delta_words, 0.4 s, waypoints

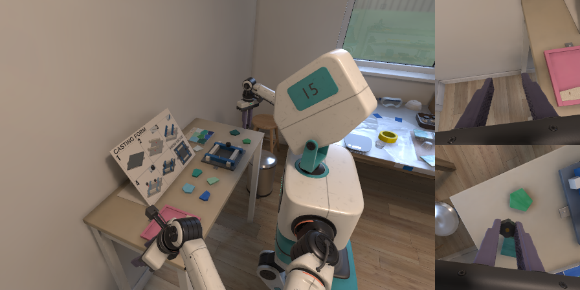R 172 755 1298, 1 100 -1, -83 0 -56, 24. L -224 686 426, -58 77 26, 41 0 91, 50. Base. Camera 844, 0 57 82, 100 0 0

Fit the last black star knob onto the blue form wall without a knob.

R left 93 down 1 near 119 ccw 3 close 24 L right 1 tipaway 0 B500500500
